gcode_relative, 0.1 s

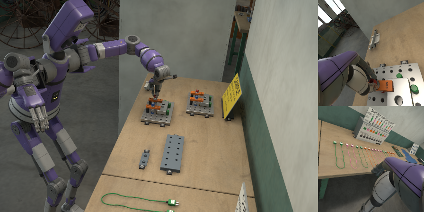R 375 -406 318, 0 0 -100, 92 -38 0, 96, tips 15 -12 123, 21 106 124, 4 106 125, -13 107 122. L 436 424 98, 0 0 -100, 76 -65 0, 9, tips 16 -34 124, 24 -57 125, 6 -60 126, -10 -43 56. Base. Camera 1193 -1091 954, -38 79 -48, 88 47 7

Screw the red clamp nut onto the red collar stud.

T2 G91 G1 X0.0 Y0.0 Z-1.7 A0.0 B0.0 C0.0 S0.0
